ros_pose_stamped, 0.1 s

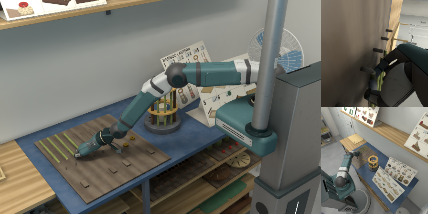R 555 599 862, 77 11 -63, -14 99 0, 0, tips 17 36 106, 19 56 108, 7 44 64. Base. Camera -671 949 1764, 74 -47 -48, -54 -84 -2
pose: {position: {x: 0.5548, y: 0.5991, z: 0.8622}, orientation: {x: -0.062, y: 0.902, z: 0.030, w: 0.427}}
gripper: {position: 0.0000}
thumb: {thumb_x: 0.0175, thumb_y: 0.0357, thumb_z: 0.1062}
index: {index_x: 0.0192, index_y: 0.0558, index_z: 0.1077}
middle: {middle_x: 0.0068, middle_y: 0.0442, middle_z: 0.0645}
base: {forward: 0.0000, left: 0.0000, turn_left: 0.000}

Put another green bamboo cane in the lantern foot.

pose: {position: {x: 0.5541, y: 0.6031, z: 0.8731}, orientation: {x: -0.056, y: 0.912, z: 0.027, w: 0.405}}
thumb: {thumb_x: 0.0193, thumb_y: 0.0507, thumb_z: 0.0966}
index: {index_x: 0.0216, index_y: 0.0410, index_z: 0.0981}
middle: {middle_x: 0.0068, middle_y: 0.0441, middle_z: 0.0636}
base: {forward: 0.0002, left: 0.0000, turn_left: 0.000}
